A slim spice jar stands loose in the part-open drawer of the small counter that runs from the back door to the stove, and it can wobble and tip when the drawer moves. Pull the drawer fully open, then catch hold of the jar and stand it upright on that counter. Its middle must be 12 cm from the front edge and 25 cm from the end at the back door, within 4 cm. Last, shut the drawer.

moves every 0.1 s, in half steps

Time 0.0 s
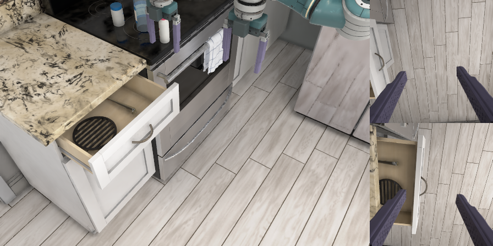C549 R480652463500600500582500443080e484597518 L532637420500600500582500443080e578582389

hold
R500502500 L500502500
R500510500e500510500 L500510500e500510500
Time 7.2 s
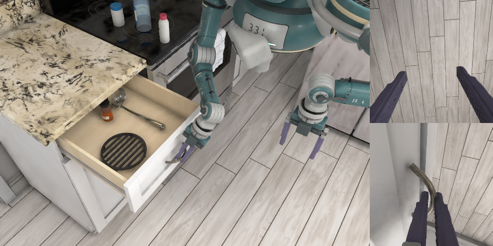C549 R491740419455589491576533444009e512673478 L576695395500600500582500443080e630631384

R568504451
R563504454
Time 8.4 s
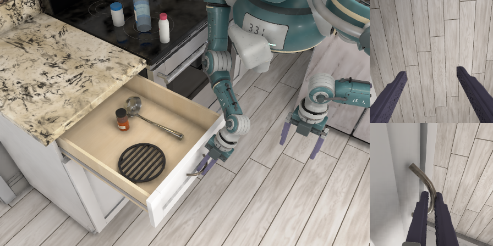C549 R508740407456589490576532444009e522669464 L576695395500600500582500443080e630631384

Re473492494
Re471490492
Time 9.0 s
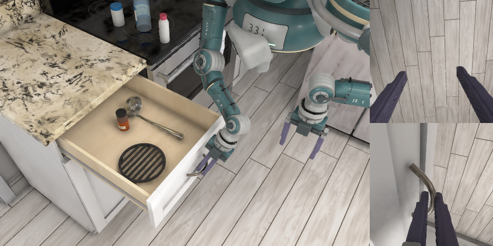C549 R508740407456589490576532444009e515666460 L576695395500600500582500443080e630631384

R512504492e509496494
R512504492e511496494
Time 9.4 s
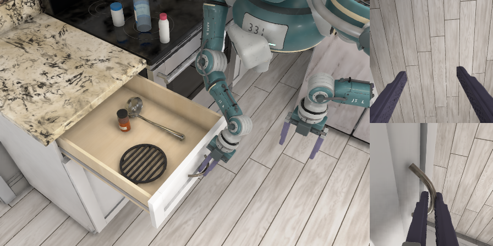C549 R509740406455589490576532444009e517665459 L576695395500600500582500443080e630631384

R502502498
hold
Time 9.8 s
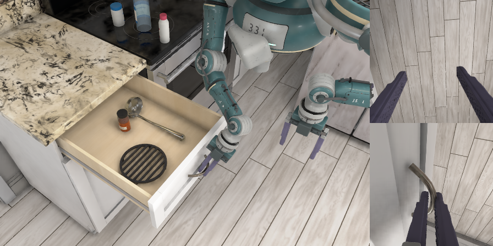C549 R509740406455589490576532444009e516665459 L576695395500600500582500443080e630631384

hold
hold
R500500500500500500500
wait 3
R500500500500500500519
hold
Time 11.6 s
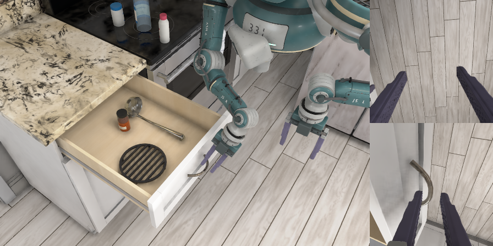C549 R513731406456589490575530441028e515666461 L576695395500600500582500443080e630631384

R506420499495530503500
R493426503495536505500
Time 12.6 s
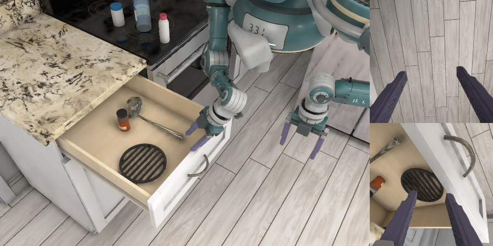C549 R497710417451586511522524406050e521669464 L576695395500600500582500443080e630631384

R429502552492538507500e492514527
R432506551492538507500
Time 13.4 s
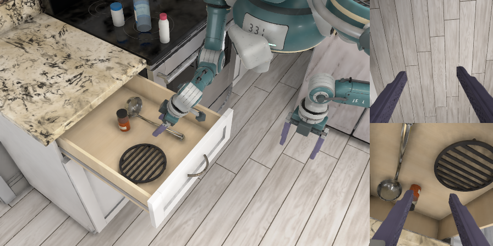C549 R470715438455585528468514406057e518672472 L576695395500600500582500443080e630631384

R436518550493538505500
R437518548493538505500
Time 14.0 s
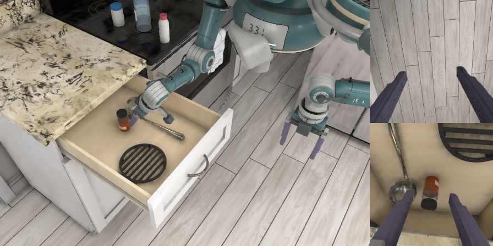C549 R451721452464586537434505425057e509671473 L576695395500600500582500443080e631631384

R441518547493536505500
R446516542493532505500
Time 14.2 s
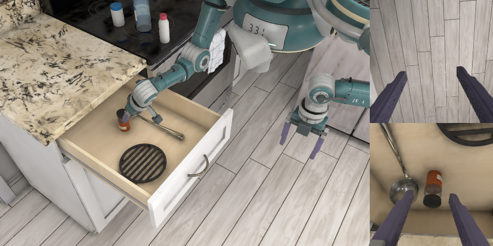C549 R445722457468586539425502434057e505670473 L576695395500600500582500443080e631631384

R458514534493526505500
R471510522495518503500
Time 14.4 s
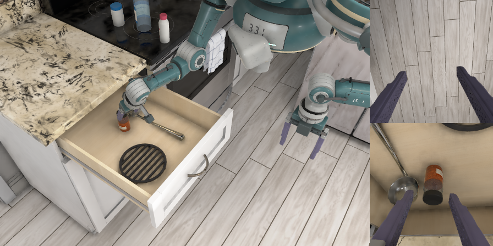C549 R441724460470587540419500441057e501668473 L576695395500600500582500443080e631631384

R483506515498512502500
R491502506
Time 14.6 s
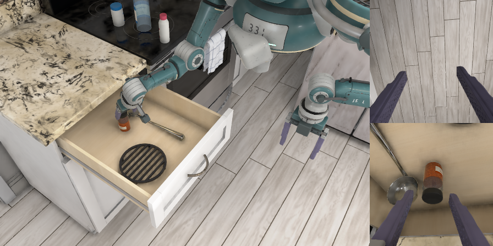C549 R440724462472587541417499444057e499667473 L576695395500600500582500443080e631631384

hold
hold
hold
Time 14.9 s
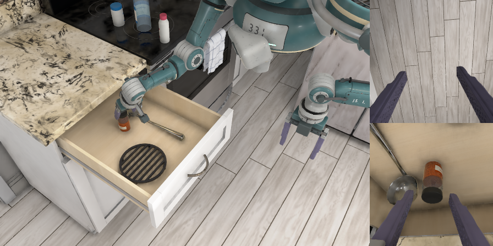C549 R439724462471587541417499444057e499667473 L576695395500600500582500443080e630631384

R500506502
R497516503
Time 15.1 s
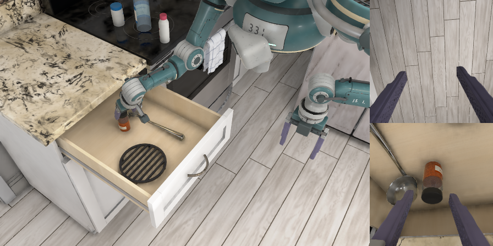C549 R439725462471587541417499444057e499667473 L576695395500600500582500443080e630631384

R492532509
R487542512
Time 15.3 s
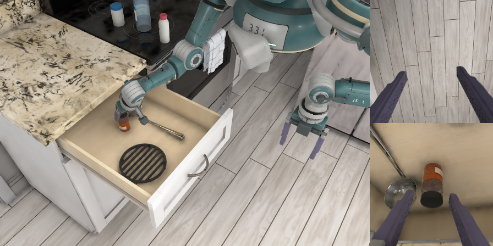C549 R438729463471587541417499444057e498667473 L576695395500600500582500443080e630631384

R486546516
R486544517
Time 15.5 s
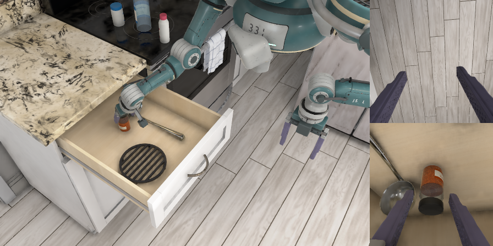C549 R437733464472587541417499444057e497666473 L576695395500600500582500443080e630631384

R488538518
R489532514500500500460
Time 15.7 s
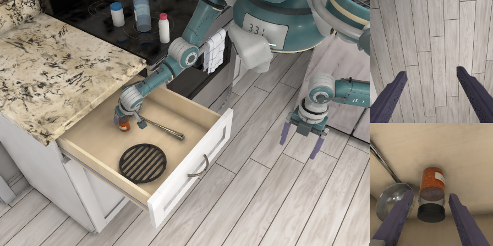C549 R436737466472587541417499444057e495665473 L576695395500600500582500443080e630631384

R492524510500500500460
R494518507500500502460
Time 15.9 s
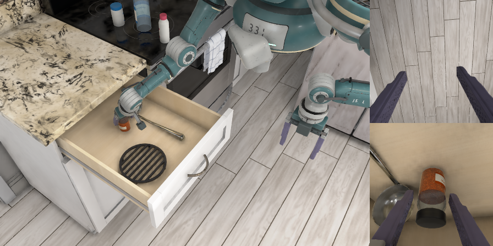C549 R435739467472587541417499444057e493663472 L576695395500600500582500443080e630631384

R497510503
R500504502500500500460
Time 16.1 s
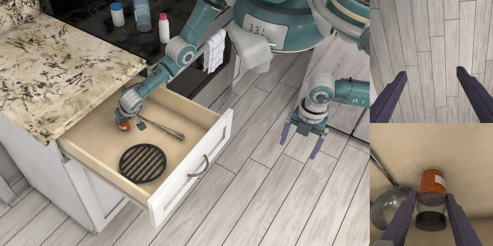C549 R435740468471586541417499444044e492663472 L576695395500600500582500443080e630631384

R500500502500500500460
R500500500500500500490
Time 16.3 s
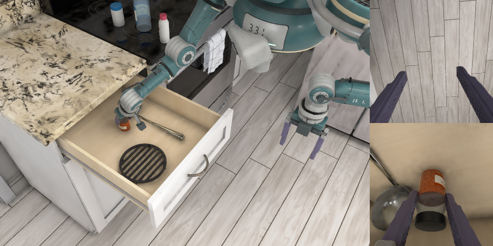C549 R435740468471587541417499444043e492663472 L576695395500600500582500443080e630631384

R500500500500500500490
R500500500500500500490
R500500500
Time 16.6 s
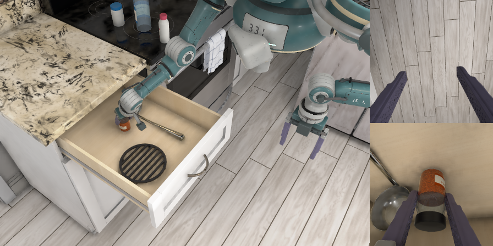C549 R435740468471587541417499444043e492663472 L576695395500600500582500443080e630631384

hold
hold
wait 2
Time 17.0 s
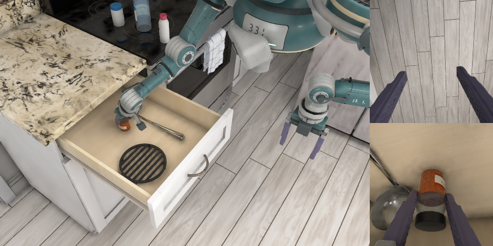C549 R435740468471586541417499444043e492663472 L576695395500600500582500443080e630631384

R500486500500500498500
R498472498
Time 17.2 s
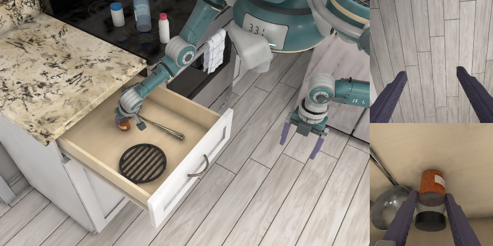C549 R435739468471587541417499444043e493663472 L576695395500600500582500443080e630631384

R501448496500500498500
R503428495500498498500
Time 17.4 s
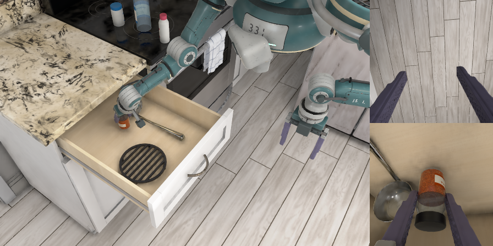C549 R435735467472587541417500444043e494665474 L576695395500600500582500443080e630631384

R503406495500494498500
R499390496502488500500e508510520
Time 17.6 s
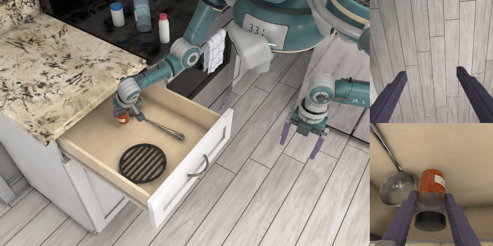C549 R435726467471587540418500442043e497667475 L576695395500600500582500443080e630631384

R492384498502482500500
R482382500502478500500
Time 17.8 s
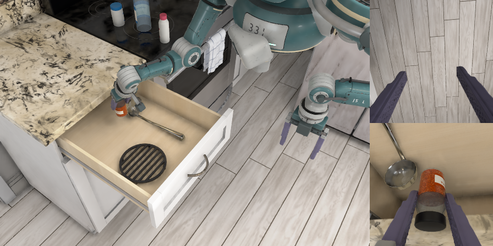C549 R435714466469587538422499437043e497668478 L576695395500600500582500443080e630631384

R470384508500474498500
R456392515502470500500
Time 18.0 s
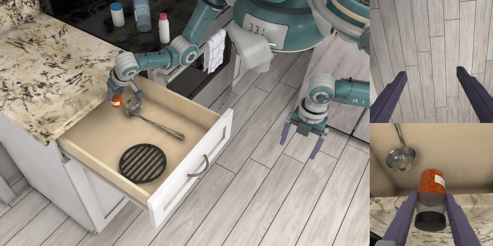C549 R432703466466587535428500431043e494666479 L576695395500600500582500443080e630631384

R435410529502468500500
R418434540502468500500
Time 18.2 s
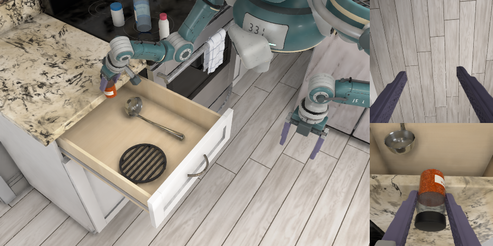C549 R426693469462587532436500423043e489664481 L576695395500600500582500443080e630631384

R403460551500468500500
R398480556500470502500
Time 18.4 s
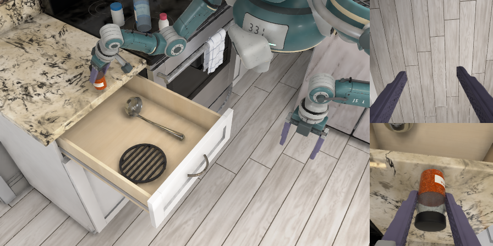C549 R417689474459587528445501417043e484660484 L576695395500600500582500443080e631631384

R396494556500472502500
R401500552500472502500
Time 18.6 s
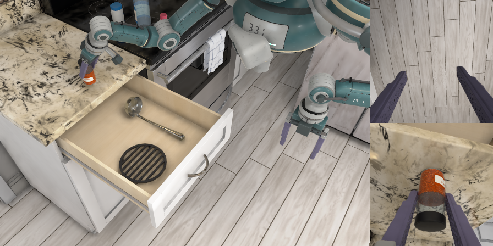C549 R407688480457587523453500412043e479656488 L576695395500600500582500443080e631631384

R417510544500476502500
R438518534500482502500
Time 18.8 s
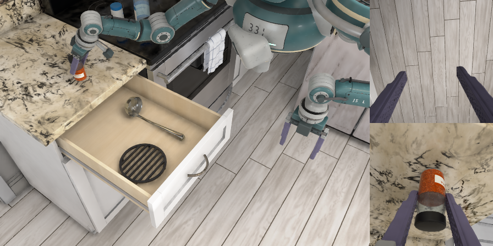C549 R398688484455587519461500408043e475652490 L576695395500600500582500443080e631631384

R465526519
R486526507500496500500
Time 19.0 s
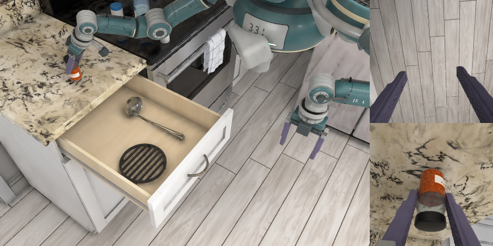C549 R393691487454587517465500406043e474649491 L576695395500600500582500443080e631631384

R498518502
hold
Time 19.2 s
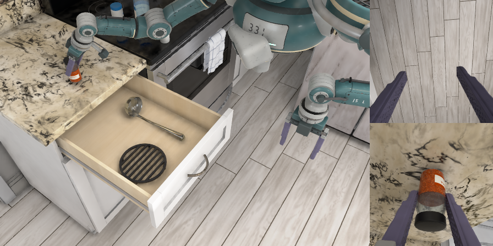C549 R393693487454587517466500406043e474650491 L576695395500600500582500443080e630631384

hold
hold
R500504500
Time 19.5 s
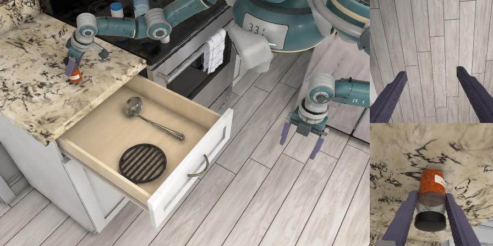C549 R393693487454587517466500406043e474650491 L576695395500600500582500443080e630631384

R500508500
R500510500
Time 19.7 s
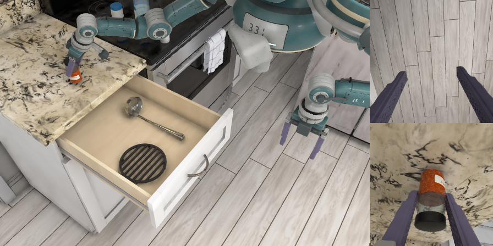C549 R393694487454587517465500406043e474650491 L576695395500600500582500443080e630631384

R500512500
R500512500
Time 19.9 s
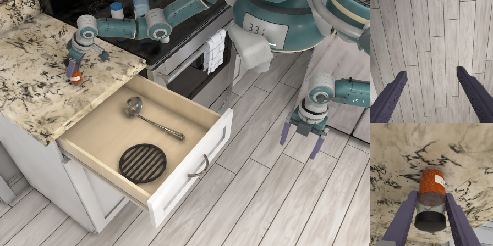C549 R393695487454587517465500406043e474650491 L576695395500600500582500443080e630631384

R500512500
R498512500
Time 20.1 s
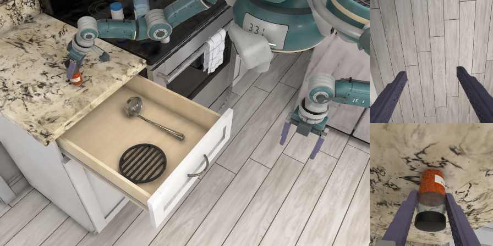C549 R393696487454587517465500406043e474650491 L576695395500600500582500443080e630631384

R500500500
hold
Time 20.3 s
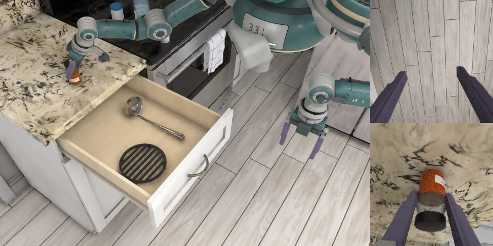C549 R393696487453587517465500406043e474650491 L576695395500600500582500443080e630631384

hold
hold
